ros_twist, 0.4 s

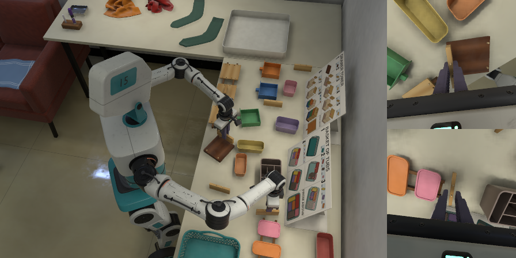R 523 -390 890, -1 0 -100, 38 93 0, 19. L 485 55 870, 0 0 -100, -86 -52 0, 10. Base. Camera 90 -960 2470, 13 57 -81, 95 -31 -7

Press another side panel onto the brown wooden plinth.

right_twist: {linear: {x: 0.000, y: -0.002, z: -0.011}, angular: {x: 0.00, y: 0.00, z: 0.00}}
right_gripper: {position: 0.019}
left_twist: {linear: {x: 0.000, y: 0.000, z: 0.000}, angular: {x: 0.00, y: 0.00, z: 0.00}}
left_gripper: {position: 0.000}
cmd_vel: {linear: {x: 0.000, y: 0.000}, angular: {z: 0.000}}
